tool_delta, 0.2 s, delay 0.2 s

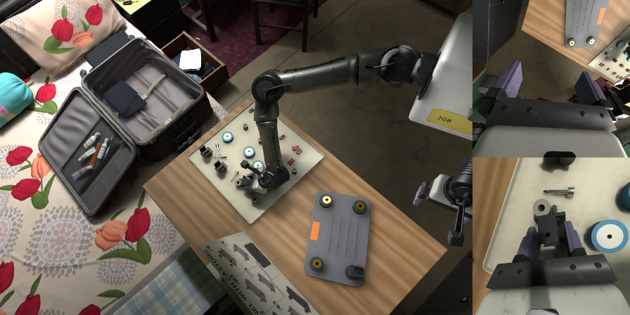R -139 1268 492, -64 75 18, 30 3 95, 43. L 364 833 238, 0 100 0, -88 0 48, 94. Base. Camera 1299, -14 89 43, 99 15 0

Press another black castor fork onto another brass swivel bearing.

R500500500500500500462 L500500500 B500500500
